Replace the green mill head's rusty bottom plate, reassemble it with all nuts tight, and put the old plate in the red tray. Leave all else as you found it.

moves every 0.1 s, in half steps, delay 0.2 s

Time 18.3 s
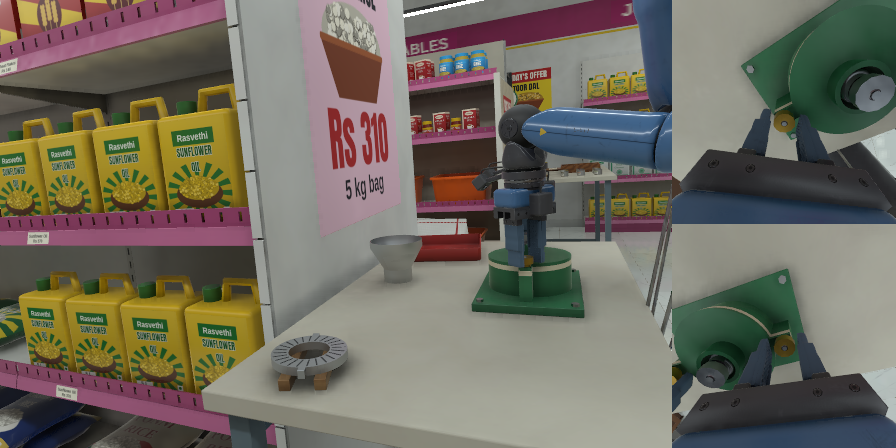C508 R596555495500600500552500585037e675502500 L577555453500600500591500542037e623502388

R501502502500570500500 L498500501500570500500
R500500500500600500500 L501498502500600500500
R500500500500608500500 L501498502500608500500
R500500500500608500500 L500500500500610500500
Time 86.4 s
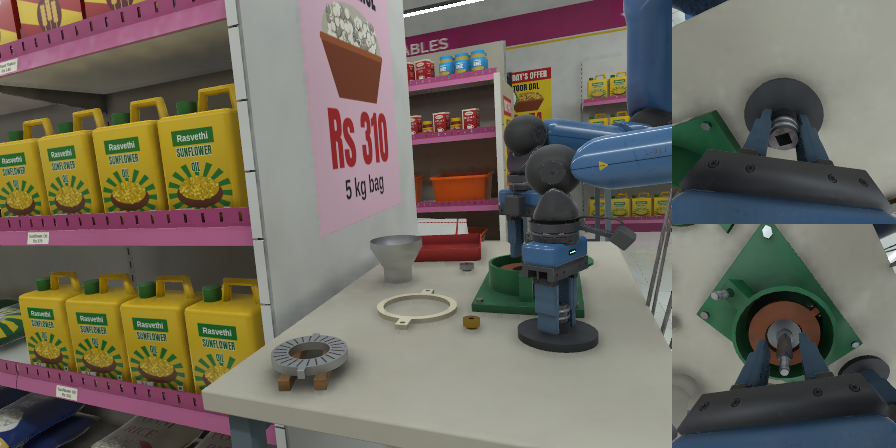C508 R586559475500600500553500415042e662503500 L575572421500600500419500441035e645497386

R500500500500500500485 L500502500500500500511
hold
hold
hold
hold
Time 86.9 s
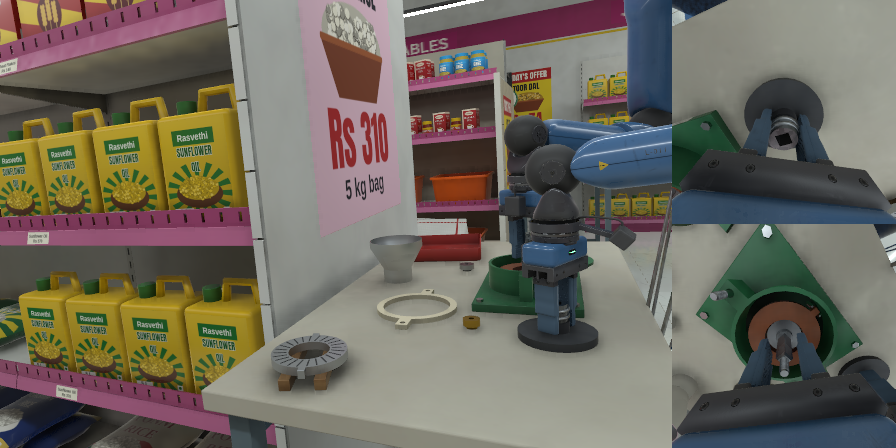C508 R586559475500600500553500415027e662503500 L575572421500600500419500441035e645497386

hold
hold
hold
R500500500 L502496499
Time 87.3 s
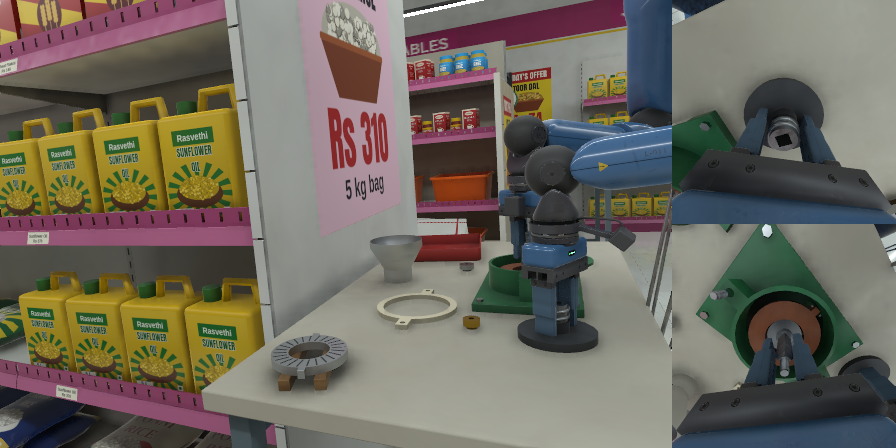C508 R586559475500600500553500415027e662503500 L574572421500600500419500441046e645497386

R500514500 L500476500
R499528498 L500454500
R499530498 L500444500
R500522500 L502446499
L502466499
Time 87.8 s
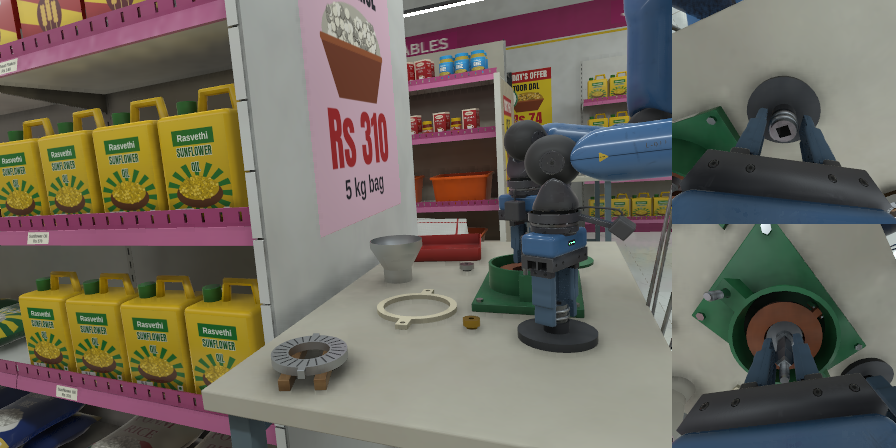C508 R586564474500600500553500415027e662503500 L574564421500600500419500441046e646496386

R500502500
R500500500
hold
hold
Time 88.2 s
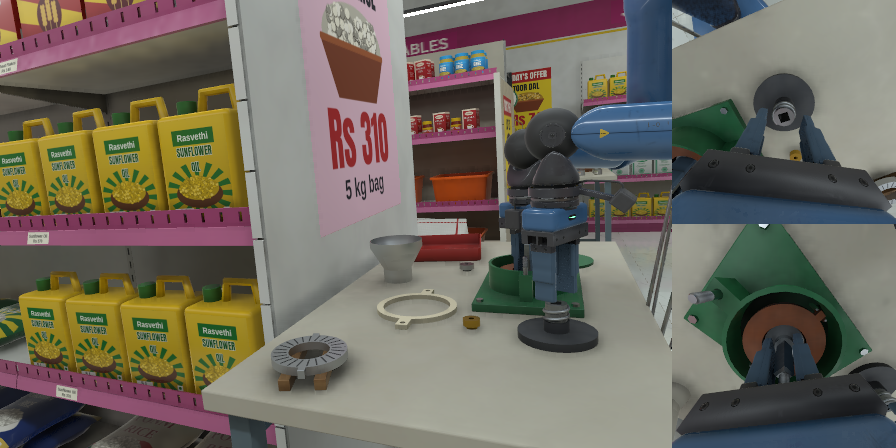C508 R586565474500600500553500415027e662503500 L575560421500600500419500441046e646496385

hold
R500500500500500500512 L500498500500500500481
hold
hold
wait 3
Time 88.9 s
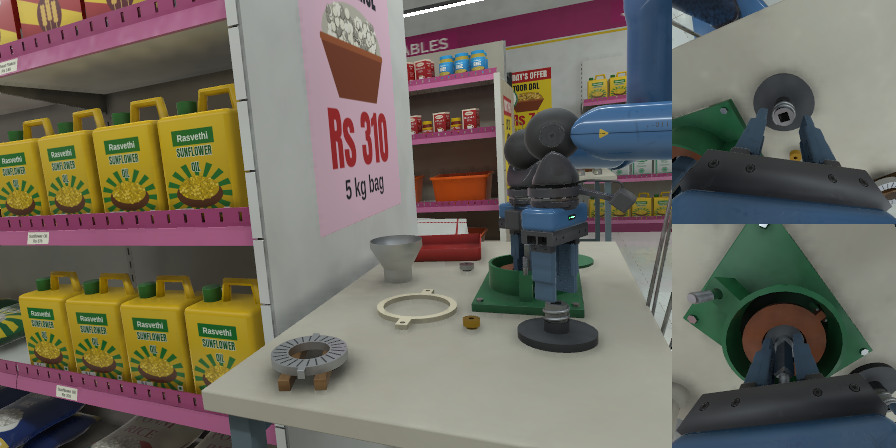C508 R586565474500600500553500415035e662503500 L575560421500600500419500441037e646496385

hold
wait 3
R500480500500500500514 L468496499500506500500
R500458500 L433490496500512500500
R498446501 L408486492500516500500
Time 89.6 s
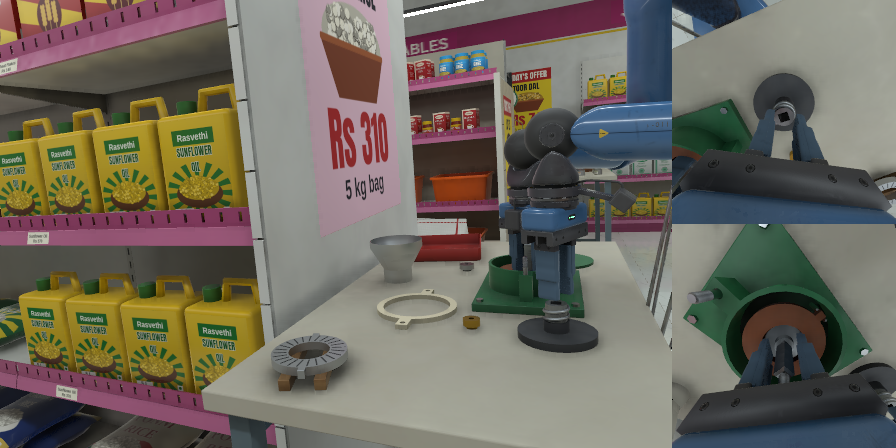C508 R586564474500600500553500415035e662504500 L572559421500600500418500443027e645497387

R498444501 L395486490500518500500
R497444499 L390488489498518501500
R499444498 L390488489498518501500
R501444497 L392490489500518500500
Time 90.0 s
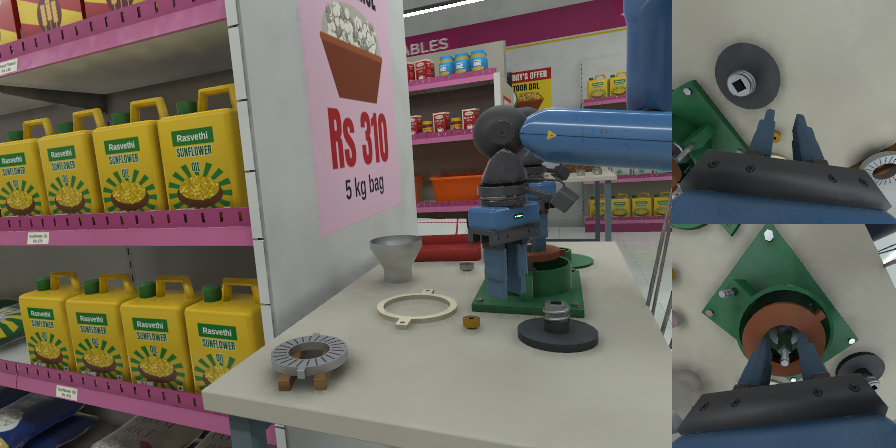C508 R586552475500600500553500415037e661504500 L550557419500600500411500454027e627503398

R501446502 L393494491500518500500
R496454520500502500500 L391498491498518501500
R492464545500504500500 L389500490499518503500
R487478572500506500500 L390500489501518502500
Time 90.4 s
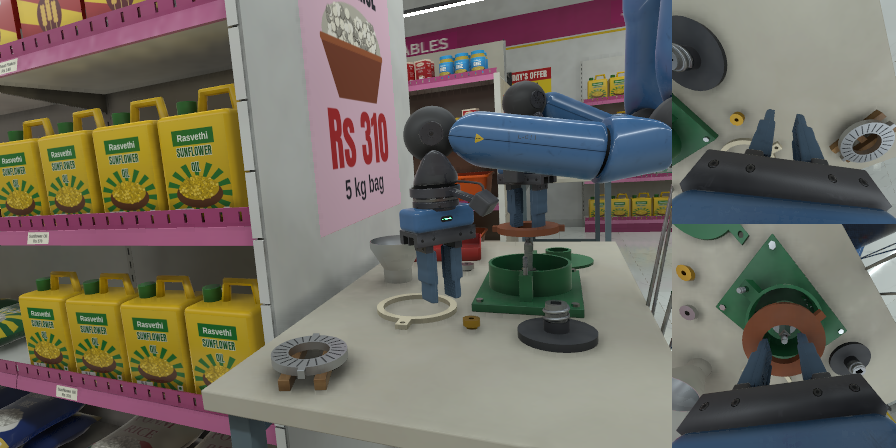C508 R586540478500600500552500415038e659504499 L522556416501600500405500469027e603503403

R484492594500508500500 L391500491500518500500
R484504605500510500500 L391500491500518500500
R484514607500510500500 L393502491501518502500
R484518607502510499500 L402512492499516503500
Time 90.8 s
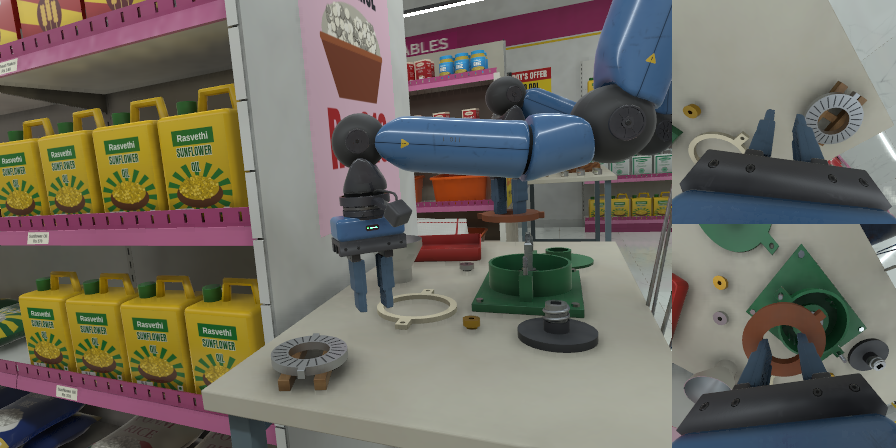C508 R582539495500600500547499412038e659504499 L501556414501600500402501481027e580497405

R484520607502510499500 L417522493499514503500
R484520607503510501500 L449532494501510502500
R486520606503510501500 L482534498
R484520607501510502500 L500522500
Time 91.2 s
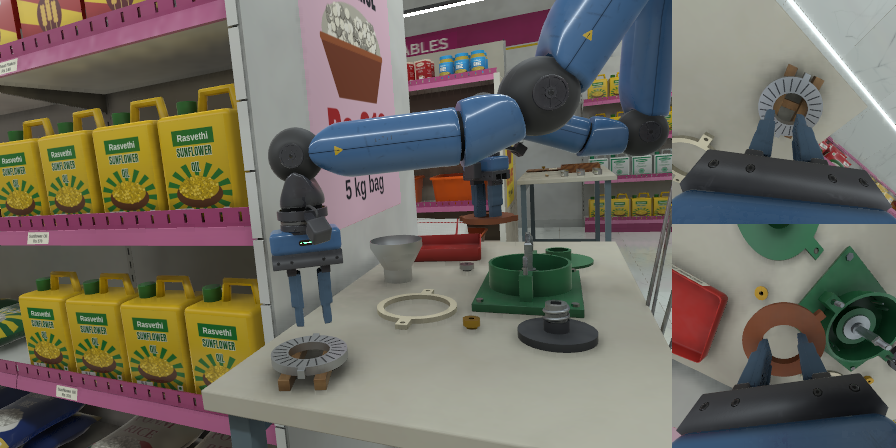C508 R579545519500600500540500408038e654503500 L483561412501600500400501491027e561486406

R484522607500508500500
R484524605502508499500
R484526605502510499500
R484526605502510499500
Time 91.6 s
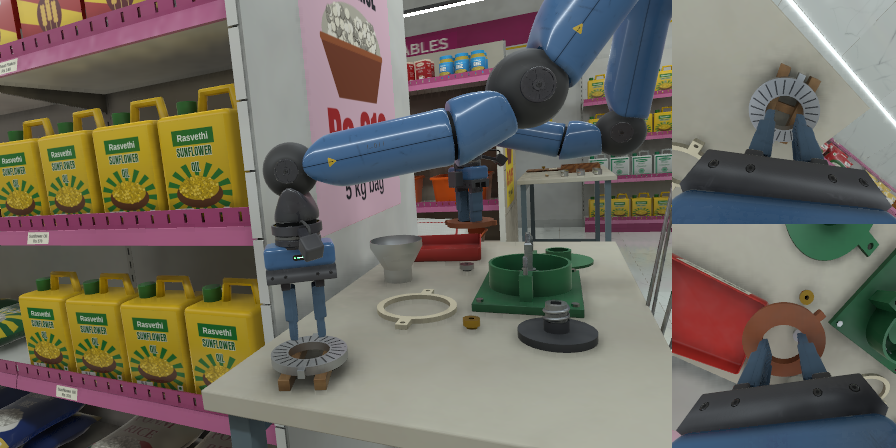C508 R575550543500600499534499406038e645502506 L483563412500600500400500492027e560486406

R483528603503510501500
R482528600501510502500
R485526592501508502500
R489520572502506499500
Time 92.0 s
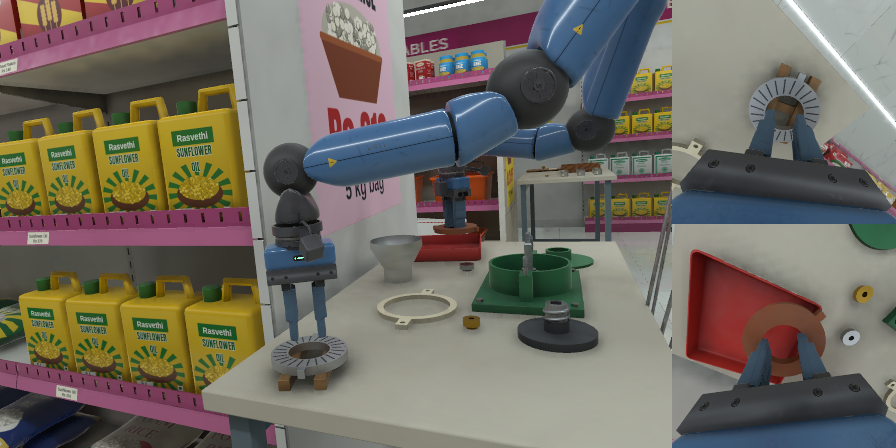C508 R571558565500600499526499404038e635498517 L482564412500600500400500491027e560486406

R493512547502504499500
R495502521
hold
R501496497
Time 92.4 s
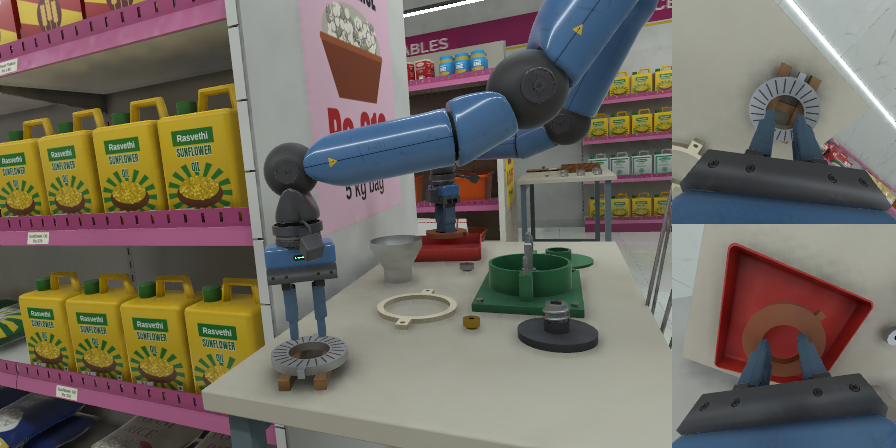C508 R569561577500600500523500403038e630495525 L483564412500600500400500491027e560486406

hold
hold
hold
hold
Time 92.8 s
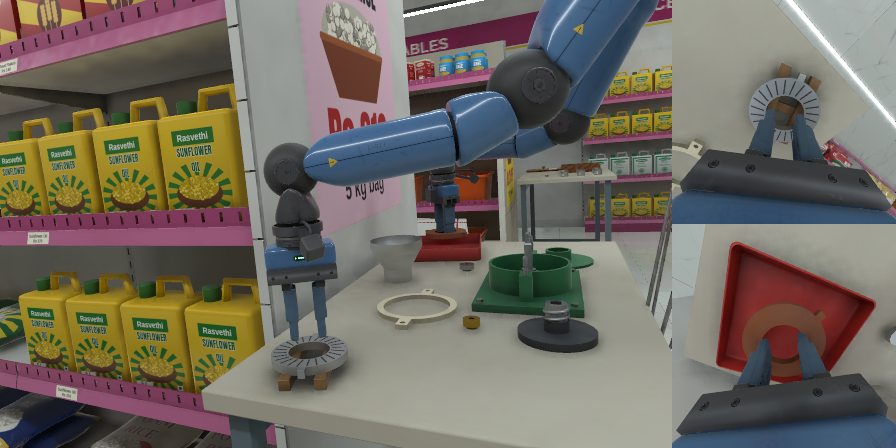C508 R569561577500600500524500403038e630495525 L483564412500600500400500491027e560486406

hold
hold
hold
hold
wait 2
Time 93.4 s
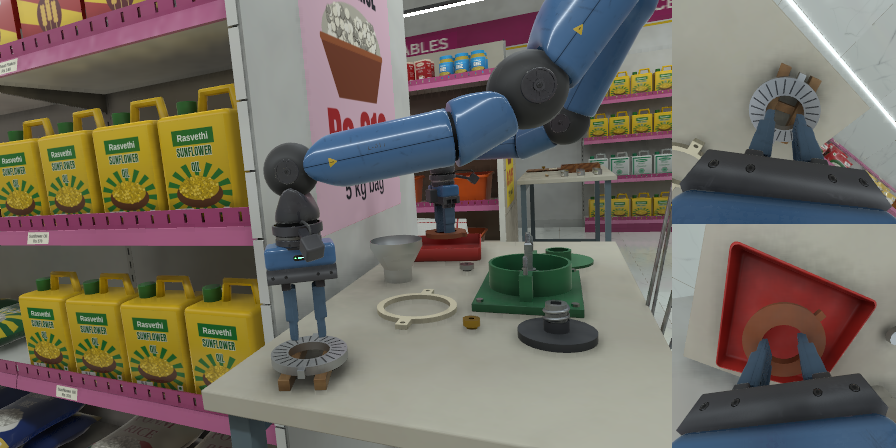C508 R569561577500600500523500403038e630495525 L483564412500600500400500491027e560486406

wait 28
R500514500 L500516500500502500500
R500534500 L498530501
R501540497 L498530501
R500536500 L499522498
R500526500
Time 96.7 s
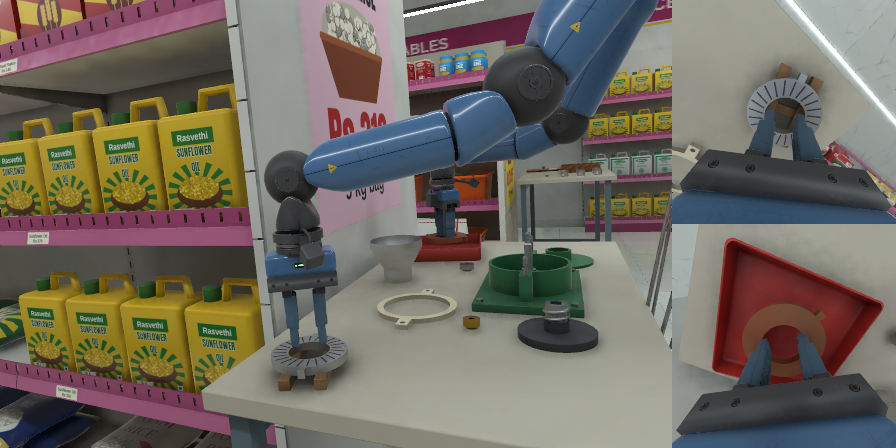C508 R569567577500600500523500403038e629494525 L482568412500600500400500492027e558484406

R500514500 L502502499
hold
hold
hold
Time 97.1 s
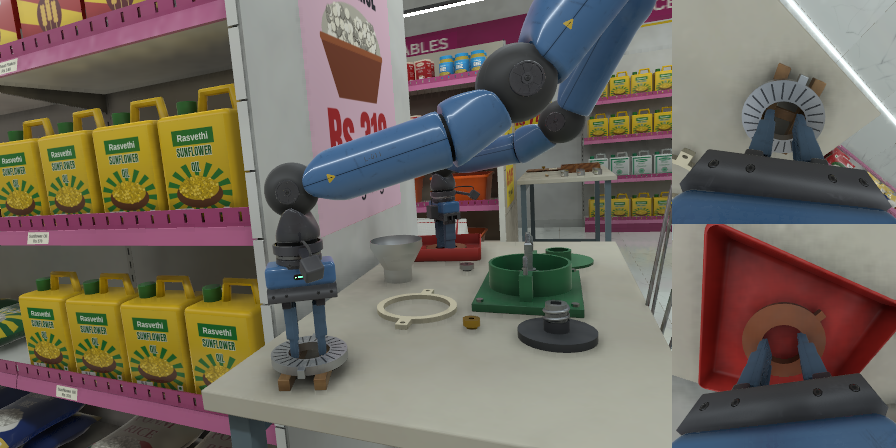C508 R569573577500600500523500403038e628493526 L482570412500600500400500492027e557483406

hold
hold
hold
hold
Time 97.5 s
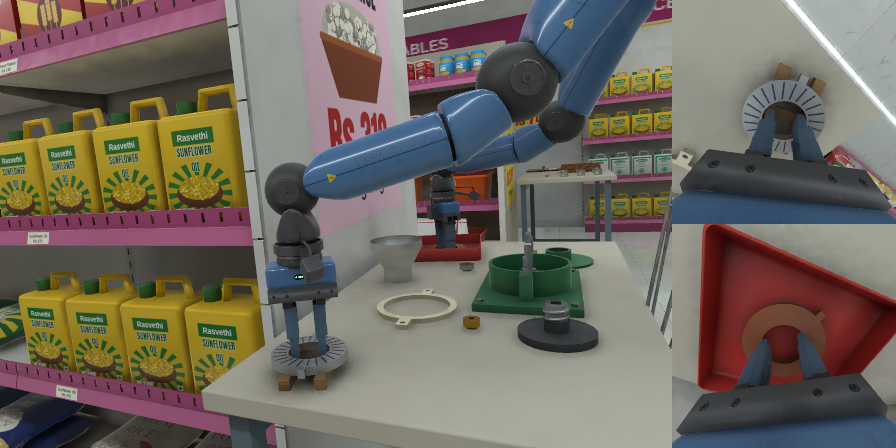C508 R569573577500600500523500403038e628493526 L482570412500600500400500492027e557483406

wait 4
R502496499500500500490 L501500497500500500511
hold
L500498500
hold
L500498500
hold
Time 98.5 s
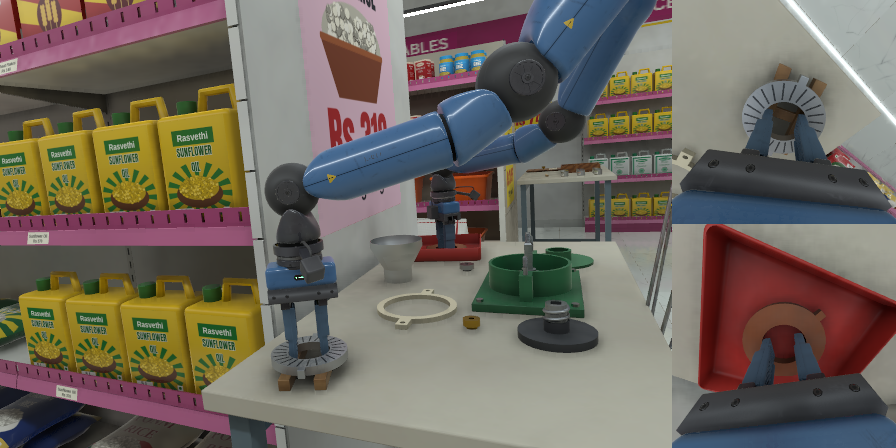C508 R569572577500600500523500403028e628493526 L482570412500600500400500492034e557483406

hold
hold
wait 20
R500472500 L500492500500500500515
R501446496 L503484501
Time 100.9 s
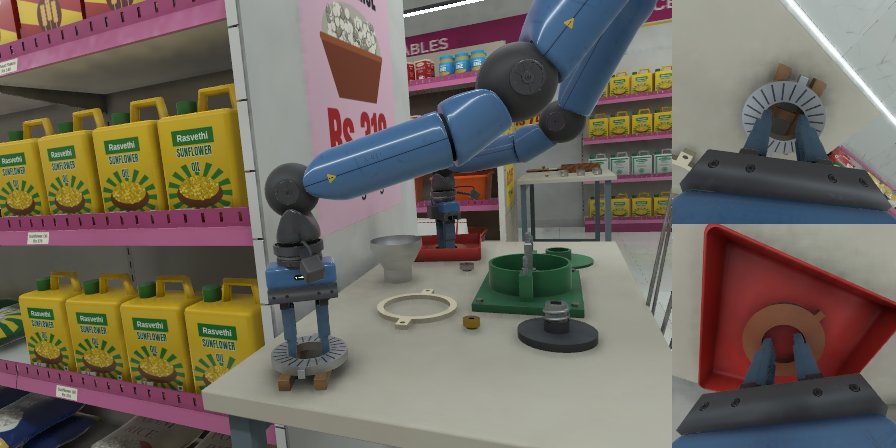C508 R569573577500600500523500403028e628493526 L482570412500600500400500492035e557483406

R500446481 L516470509500494500500
R503460459 L534460520500484500500
R503476429 L558458533500478500500
R503486406 L576462543500474500500
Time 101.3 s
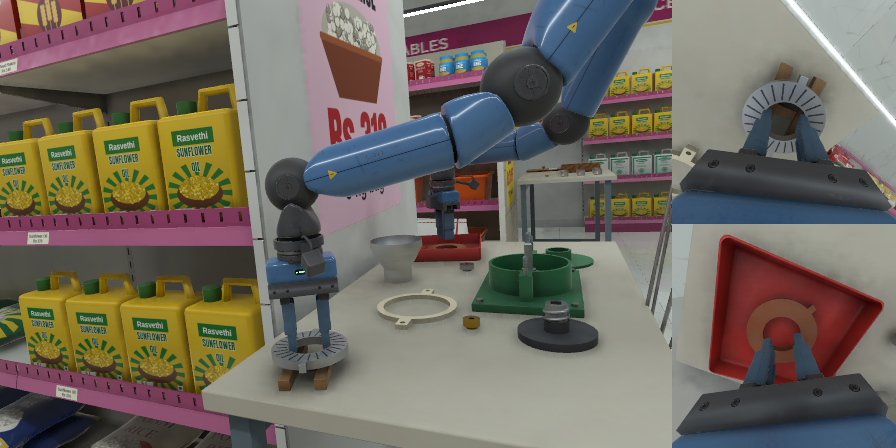C508 R569563574500600500523500403028e631496522 L484567414500600500401500489036e563488407

R504494395 L585466551500472500500
R502498391500498500500 L585468551501470502500
R502498391 L585472551500470500500
R501500394 L585474551500470500500
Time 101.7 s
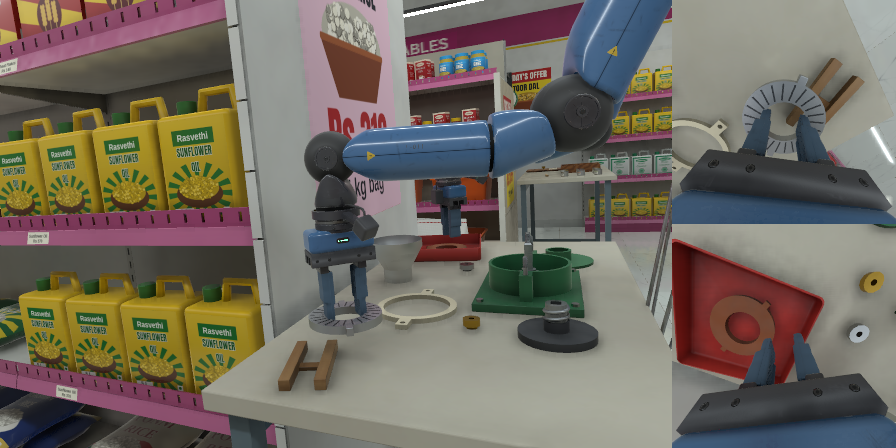C508 R570560553500600501524501403028e639501510 L501559424500600500405500469037e582497408

R501510404498498501500 L586472553500470500500
R502520421 L586472553500472500500
R503528453 L586472553500472500500
R502532480 L586472553502470499500
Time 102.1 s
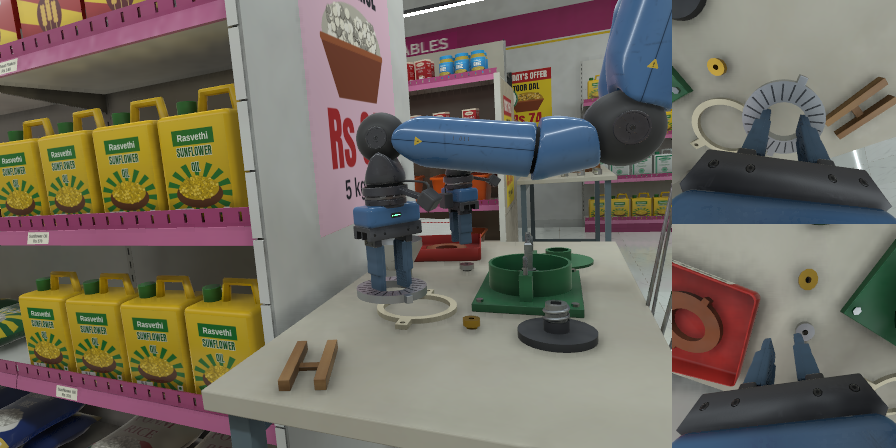C508 R570562529500600501525501403028e646502503 L522553436500600499416499446037e597502408

R501520496 L586472553502470499500
R500506500 L586472553500470500500
L586472553500472500500
L586470553502472499500
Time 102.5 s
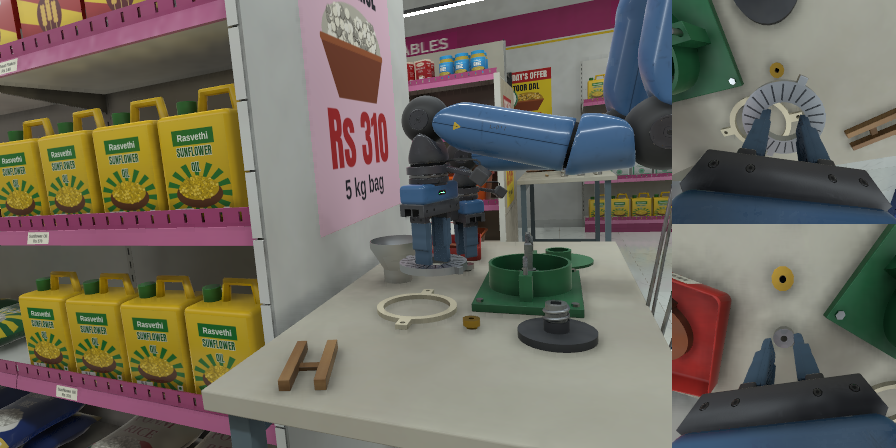C508 R570567526500600500525500403028e646502503 L539548446500600500429499430037e608503405

L586470553502470499500
L586472553500470500500
L586476553499470498500
L587480555501472497500
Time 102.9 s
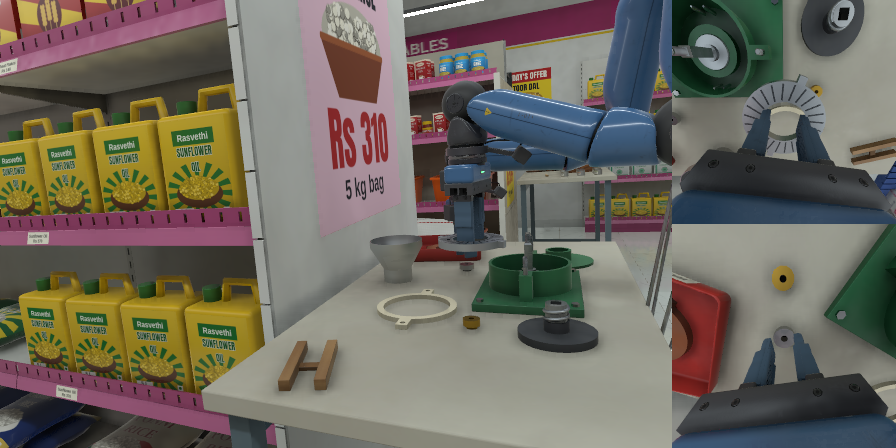C508 R570567526500600500525500403028e646502503 L558542458499600500446499416037e613504402

L587486555502472499500
L584498551502472499500
L567512540502476499500
L547524530500482500500
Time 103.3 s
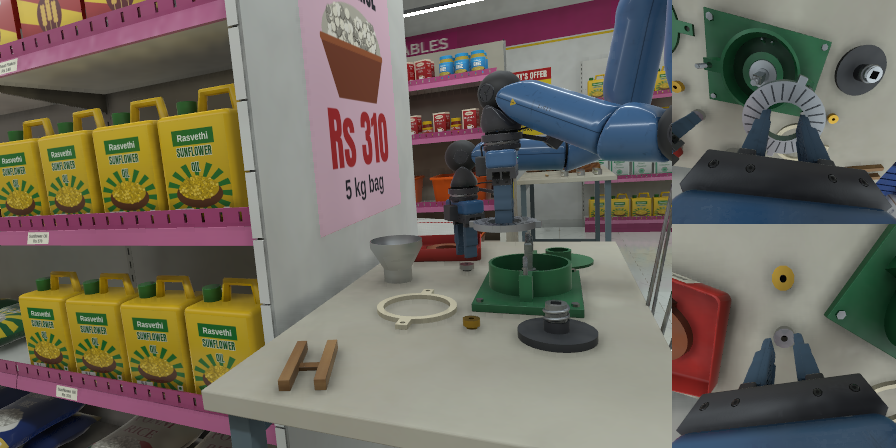C508 R570567526500600500525500403028e646502503 L577539469500600500466499406037e613504402

L525536517500490500500
L507544508
L500548500
L500546500
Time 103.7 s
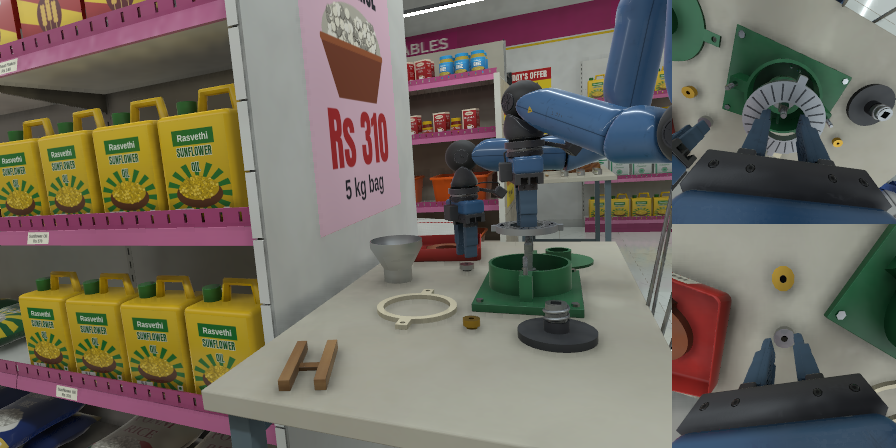C508 R570567526500600500525500403028e646502503 L586547475500600499477499403037e614504401

L500538500
L501526502
L501512502
R500500500
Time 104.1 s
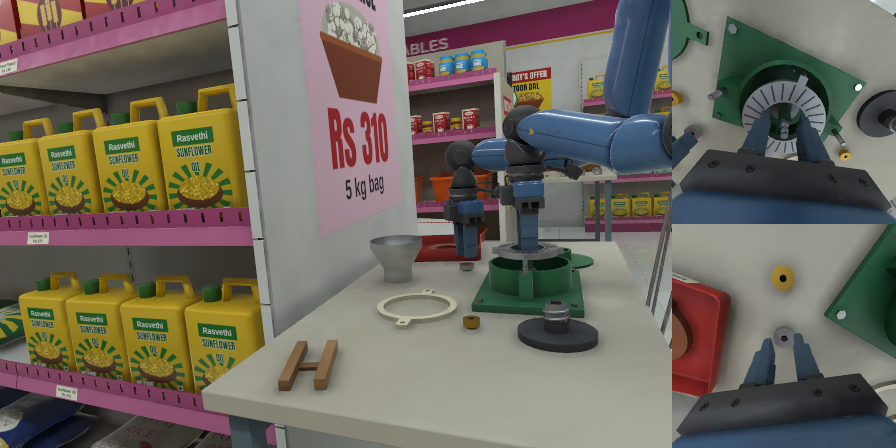C508 R570567526500600500525500403028e646502503 L586556474500600500477500403037e614504400

hold
hold
hold
hold
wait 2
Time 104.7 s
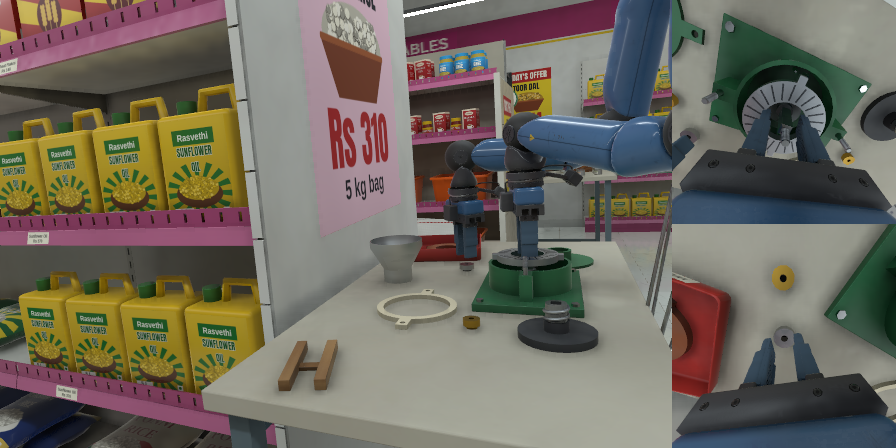C508 R570567526500600500525500403028e646502503 L586557475500600500477500403037e614504400

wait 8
R500498500500500500522 L503496497500502500500
L505498496500504500500
L503508497500504500500
R502500499 L502520499
L500524500
L500522500
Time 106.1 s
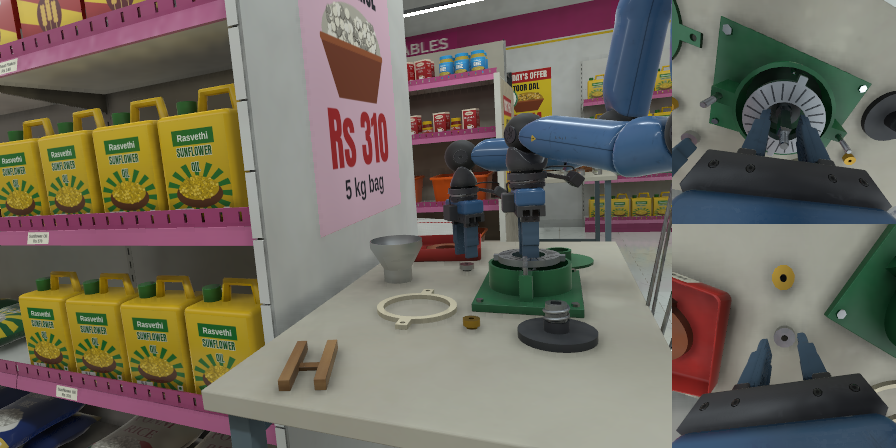C508 R570567526500600500525500403050e646502503 L586559474500600500474500403037e614503400

L500518500
L502514499
L502506499
hold
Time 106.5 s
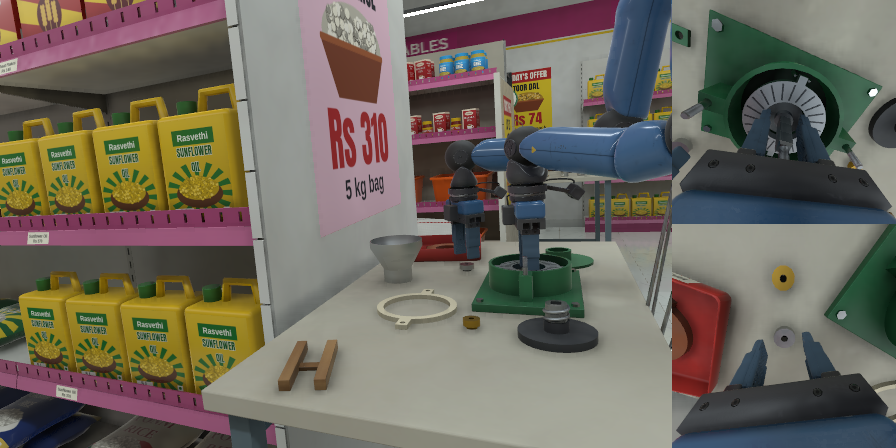C508 R570567526500600500525500403050e646502503 L586565474500600500474500403037e614503400

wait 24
L500498500500500500490
hold
hold
hold
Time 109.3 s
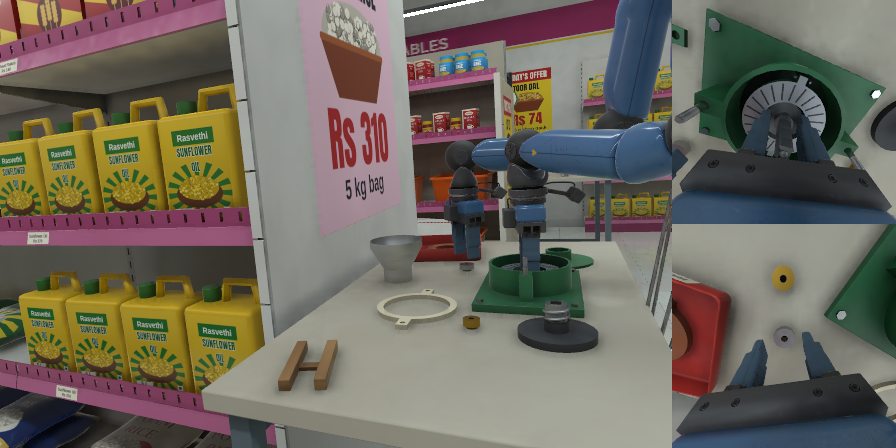C508 R570567526500600500525500403050e646502503 L586565474500600500474500403037e614503399

hold
hold
L500498500
L500478500
L500454500
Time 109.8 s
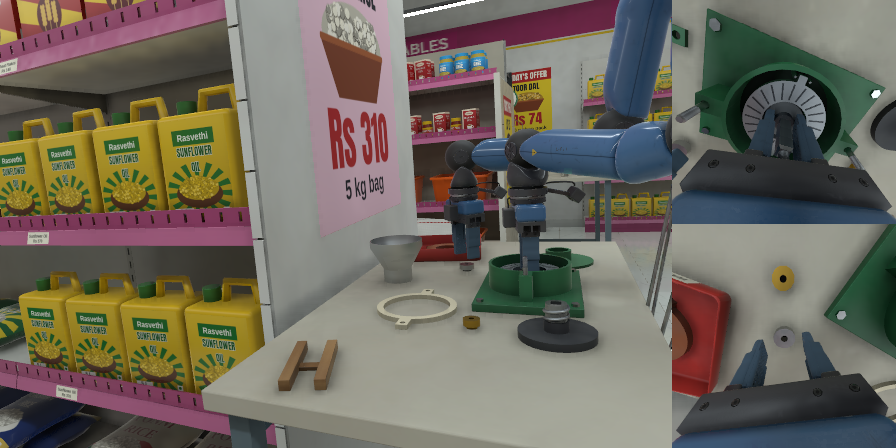C508 R570567526500600500525500403050e646502503 L586565474500600500474500403027e614503400

L500440500
L500434500
L500434500
L499436498
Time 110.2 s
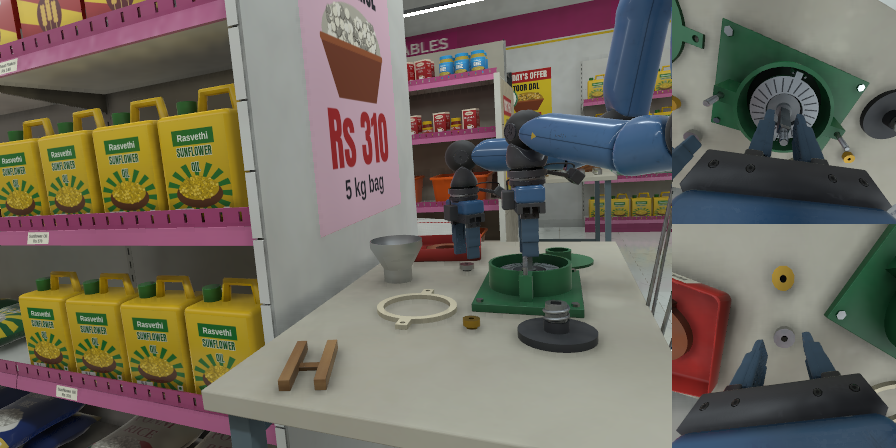C508 R570567526500600500525500403050e646502503 L586553474500600500474500403027e614504400

L497446484500508500500
L493458468500516500500
L488476447499520498500
L483492427500524500500
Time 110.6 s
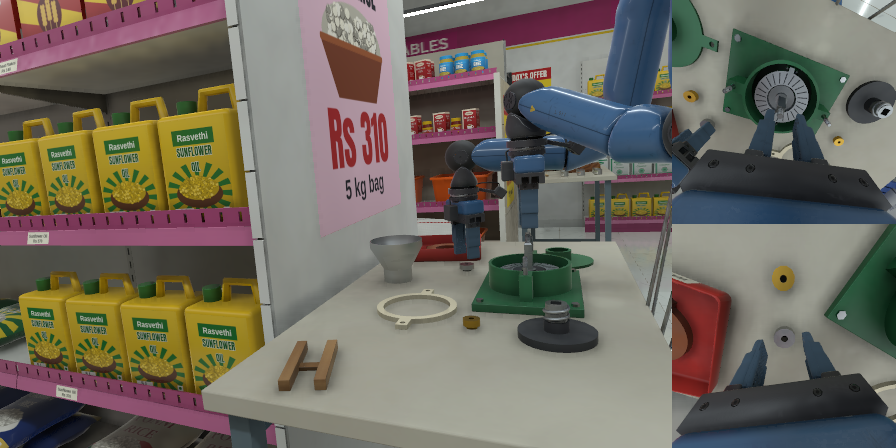C508 R570567526500600500525500403050e646502503 L586541471500600500468500405027e615503399

L480506412498530501500
L479518403498532501500
L479526402500532500500
L479528403500534500500
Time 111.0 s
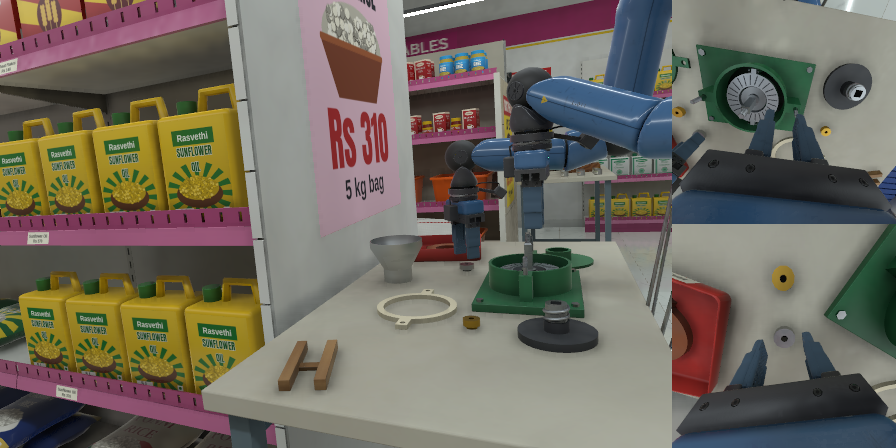C508 R570567526500600500525500403050e646502503 L581542450501600500446501416027e623502387

L479530403499534503500
L478532406499532503500
L479538416498530501500
L485546431498528501500
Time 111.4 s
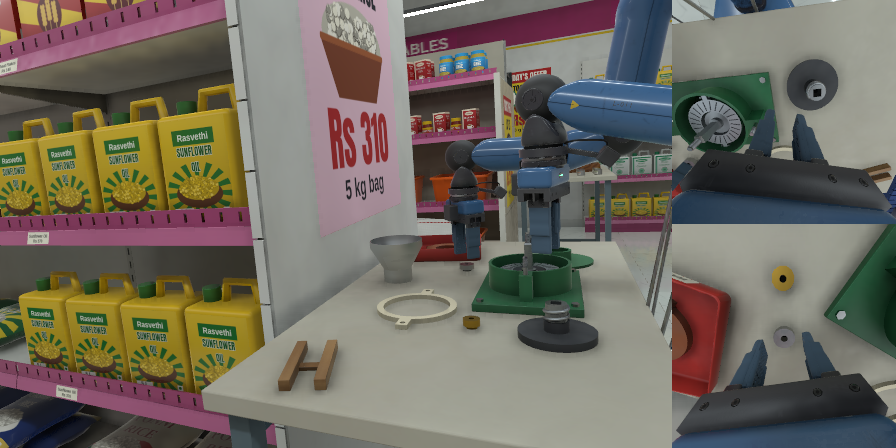C508 R570567526500600500525500403050e646502503 L577548431500600501429501430027e639498381

L489548457499520503500
L494542483499510503500
L498524494
L499508498
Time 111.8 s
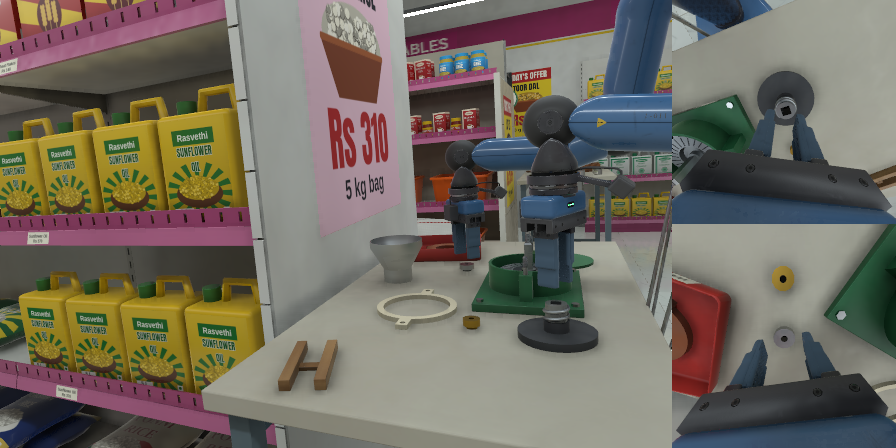C508 R570567526500600500525500403050e646502503 L575557421500600500419500441027e646496385

L500502500500500500500
hold
L500498500500500500526
hold
hold
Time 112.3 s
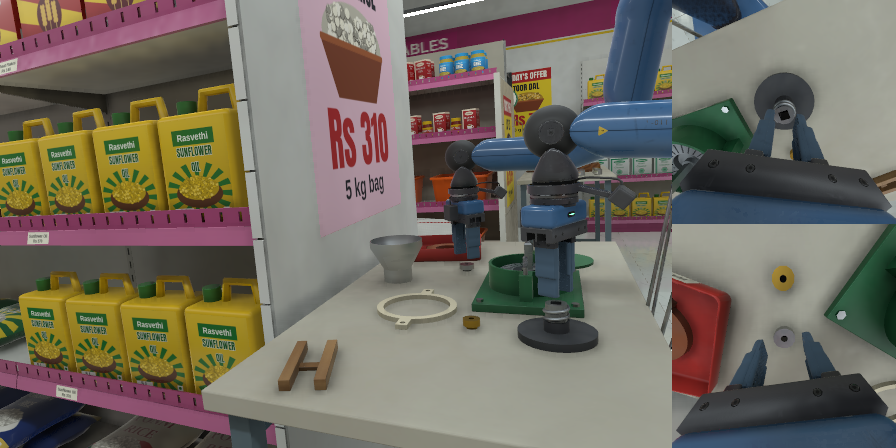C508 R570567526500600500525500403050e646502503 L575559421500600500419500442027e646496385

hold
hold
hold
L500502500
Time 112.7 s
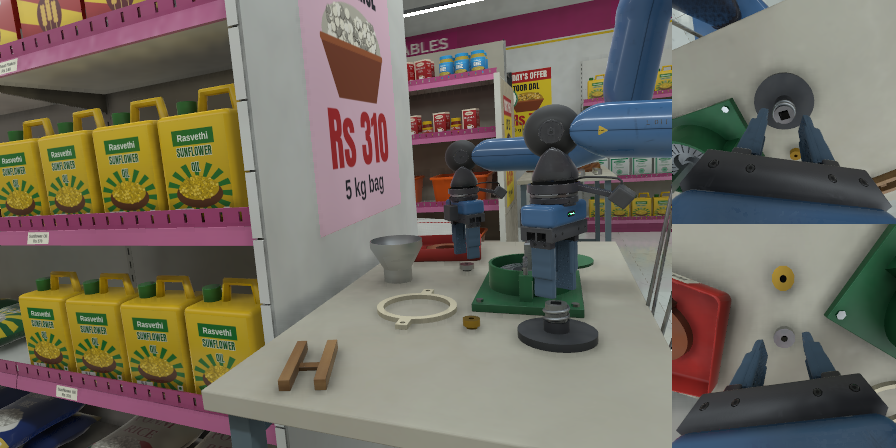C508 R570567526500600500525500403050e646502503 L575558421500600500419500442053e646496385

L500520500
L498540501
L498548501
L500548500
